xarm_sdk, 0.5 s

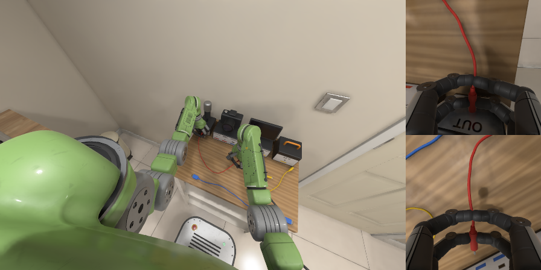R 490 0 55, 0 0 -100, 57 82 0, 0, tips 19 -6 129, 18 5 129, -18 10 128, -18 -11 128. L 599 269 30, 0 -21 -98, 2 98 -21, 0, tips 17 5 130, 18 -5 132, -18 -11 130, -18 9 129. Base. Camera 96 31 744, 56 26 -79, 42 -91 0
right.set_servo_cartesian([489.5, 0.5, 55.1, -179.8, 0.1, 145.3])
right.set_gripper_position(0)
right.move_thumb(19.1, -5.6, 129.1)
right.move_index(18.4, 4.6, 129.2)
right.move_middle(-18.4, 10.0, 128.3)
right.move_ring(-18.4, -10.6, 128.3)
left.set_servo_cartesian([599.0, 269.0, 29.8, -167.8, 0.1, 178.8])
left.set_gripper_position(0)
left.move_thumb(16.7, 5.0, 129.9)
left.move_index(18.4, -5.1, 131.7)
left.move_middle(-18.4, -11.0, 129.6)
left.move_ring(-18.4, 9.2, 129.3)
base.move(0.0, 0.0, 0.0)

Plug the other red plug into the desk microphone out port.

right.set_servo_cartesian([492.1, 1.2, 53.6, -179.6, 0.0, 145.3])
right.move_thumb(18.2, 18.5, 107.3)
right.move_index(18.4, -29.3, 93.5)
right.move_middle(-18.4, -24.7, 96.3)
right.move_ring(-18.4, 24.5, 96.2)
left.set_servo_cartesian([597.9, 272.3, 29.6, -168.0, 0.0, 178.8])
left.set_gripper_position(2)
left.move_thumb(18.7, -21.9, 103.6)
left.move_index(18.4, 33.9, 88.1)
left.move_middle(-18.4, 27.8, 92.4)
left.move_ring(-18.4, -27.9, 93.3)
base.move(0.3, 0.1, 0.0)
